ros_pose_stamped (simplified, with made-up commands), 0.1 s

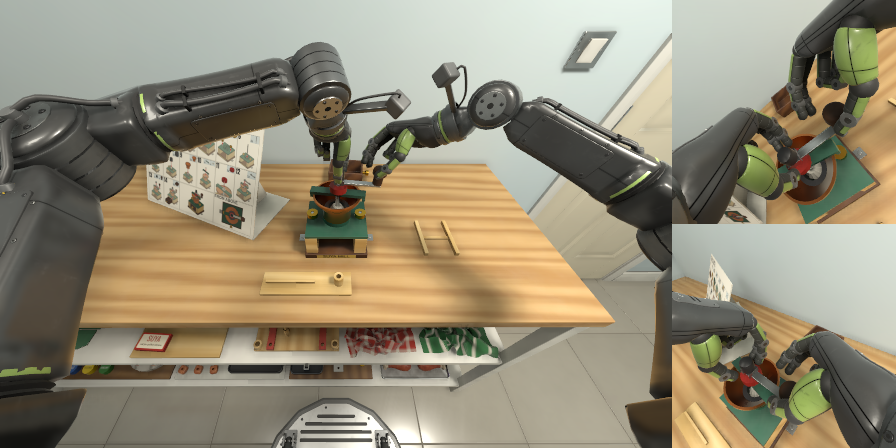R 540 -81 226, -22 60 -77, 94 34 0, 37, tips 15 21 124, 24 73 125, 6 73 126, -10 41 66, -22 39 59. L 532 -7 215, -1 0 -100, -99 11 1, 30, tips 16 -24 124, 23 -70 125, 6 -70 125, -10 -41 66, -21 -39 59. Base. Head 0 46. Camera 105 -1 498, 70 0 -72, 0 -100 0
right_pose: {position: {x: 0.5402, y: -0.0813, z: 0.2256}, orientation: {x: -0.540, y: -0.769, z: -0.195, w: 0.282}}
right_gripper: {position: 0.0368}
right_thumb: {thumb_x: 0.0148, thumb_y: 0.0208, thumb_z: 0.1243}
right_index: {index_x: 0.0235, index_y: 0.0727, index_z: 0.1254}
right_middle: {middle_x: 0.0059, middle_y: 0.0725, middle_z: 0.1255}
right_ring: {ring_x: -0.0100, ring_y: 0.0405, ring_z: 0.0660}
right_little: {little_x: -0.0217, little_y: 0.0394, little_z: 0.0592}
left_pose: {position: {x: 0.5316, y: -0.0071, z: 0.2149}, orientation: {x: 0.668, y: -0.745, z: -0.003, w: 0.003}}
left_gripper: {position: 0.0305}
left_thumb: {thumb_x: 0.0156, thumb_y: -0.0241, thumb_z: 0.1237}
left_index: {index_x: 0.0232, index_y: -0.0696, index_z: 0.1250}
left_middle: {middle_x: 0.0064, middle_y: -0.0695, middle_z: 0.1250}
left_ring: {ring_x: -0.0096, ring_y: -0.0406, ring_z: 0.0663}
left_little: {little_x: -0.0211, little_y: -0.0391, little_z: 0.0594}
base: {forward: 0.0000, left: 0.0000, turn_left: 0.000}
head: {pan: 0.001, tilt: 0.798}

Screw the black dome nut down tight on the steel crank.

right_pose: {position: {x: 0.5401, y: -0.0816, z: 0.2257}, orientation: {x: -0.540, y: -0.769, z: -0.195, w: 0.281}}
right_gripper: {position: 0.0363}
right_thumb: {thumb_x: 0.0153, thumb_y: 0.0213, thumb_z: 0.1249}
right_index: {index_x: 0.0240, index_y: 0.0726, index_z: 0.1254}
right_middle: {middle_x: 0.0059, middle_y: 0.0725, middle_z: 0.1256}
right_ring: {ring_x: -0.0100, ring_y: 0.0406, ring_z: 0.0658}
right_little: {little_x: -0.0211, little_y: 0.0395, little_z: 0.0586}
left_pose: {position: {x: 0.5328, y: -0.0090, z: 0.2148}, orientation: {x: 0.664, y: -0.747, z: -0.003, w: 0.003}}
left_gripper: {position: 0.0281}
left_thumb: {thumb_x: 0.0146, thumb_y: -0.0251, thumb_z: 0.1237}
left_index: {index_x: 0.0242, index_y: -0.0676, index_z: 0.1250}
left_middle: {middle_x: 0.0064, middle_y: -0.0665, middle_z: 0.1250}
left_ring: {ring_x: -0.0097, ring_y: -0.0406, ring_z: 0.0664}
left_little: {little_x: -0.0208, little_y: -0.0390, little_z: 0.0594}
base: {forward: 0.0000, left: 0.0001, turn_left: 0.000}
head: {pan: 0.002, tilt: 0.798}
